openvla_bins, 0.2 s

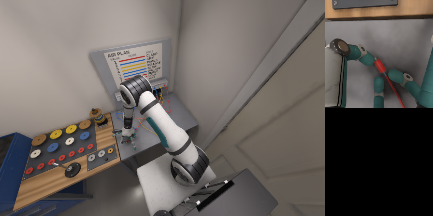R -292 271 897, -20 86 48, 44 -36 82, 33, tips 0 -25 133, 112 -36 129, 14 20 132, -15 20 132, -113 -36 129. Base. Camera 880, 0 -64 -77

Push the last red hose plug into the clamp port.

128 132 132 128 129 128 54 128 128 128 128 128 128 128 128 128 128 128 128 128 128 128 128 128 128
